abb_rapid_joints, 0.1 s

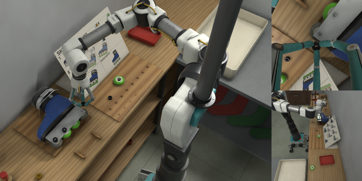R joints 87 23 -103 88 -93 76 -121, 504 2 125, 0 1 -100, 99 12 0, 16, tips 0 -15 199, 12 7 199, -12 7 199. Torso joints 443. Base. Camera -178 689 1487, 30 -52 -80, -84 -55 4
MoveAbsJ [87.1,23.3,-102.6,88.1,-92.8,75.7,-121.4], vmax, fine, tool0;
g_MoveTo 15.7;
Set_thumb [0.0,-14.9,199.2];
Set_index [12.0,6.9,199.2];
Set_middle [-12.2,7.0,199.1];
Set_torso [442.9];
Set_base [0.0,0.0,0.0];

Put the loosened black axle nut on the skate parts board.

MoveAbsJ [87.2,31.2,-102.6,91.3,-93.4,75.9,-96.5], vmax, fine, tool0;
g_MoveTo 1.0;
Set_thumb [0.0,-4.1,195.5];
Set_index [-0.8,-1.2,194.1];
Set_middle [0.4,-3.2,193.9];
Set_base [0.0,0.1,0.0];
